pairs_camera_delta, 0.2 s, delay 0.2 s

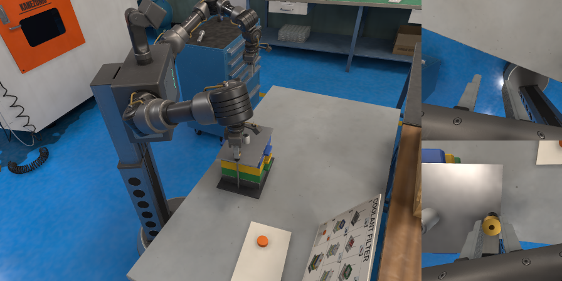R 106 48 1195, 9 76 64, -16 65 -75, 27. L 219 -361 1591, 9 76 64, -36 62 -69, 35. Base. Camera 1041, -9 -76 -64

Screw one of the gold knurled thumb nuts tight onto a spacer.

R: position x=+1 y=+3 z=+3 rotation rx=+0.0 ry=+0.0 rz=+0.0 grip=-26
